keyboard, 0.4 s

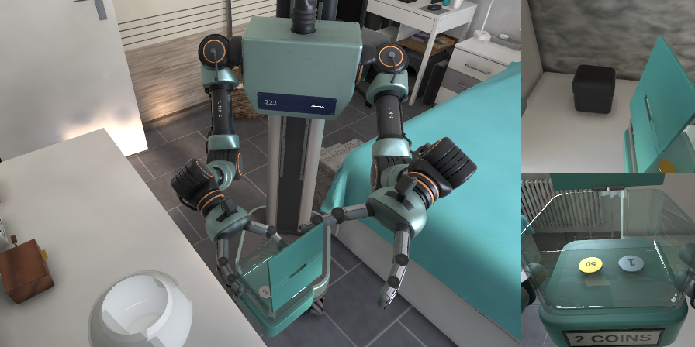R 10 590 399, 63 26 -73, -76 0 -65, 104, tips 0 -59 147, 12 63 147, -12 62 147. L 128 450 320, -75 26 -60, -63 -3 77, 126, tips 0 75 145, 12 -74 147, -12 -74 147. Camera 836, 1 66 75, 100 -1 0

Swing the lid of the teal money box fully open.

R> x15 L> d23 r3 s27
